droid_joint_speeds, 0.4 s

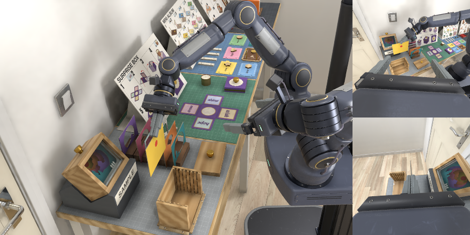R joints -28 43 -3 76 44 39 100, 565 154 279, 23 80 -55, 96 -28 0, 1. L joints 11 -25 -22 95 36 89 100, 301 325 467, 60 -66 -46, -72 -69 4, 110. Torso joints 510. Base. Camera 392 1103 1072, 8 -79 -61, -100 -4 -9

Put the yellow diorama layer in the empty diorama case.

[-0.28, 0.12, 0.03, 0.02, 0.01, -0.27, 0.15, 1.00, 0.00, 0.00, 0.00, 0.00, 0.00, 0.00, 0.00, 0.00, 0.000, 0.000, 0.000, 0.000]
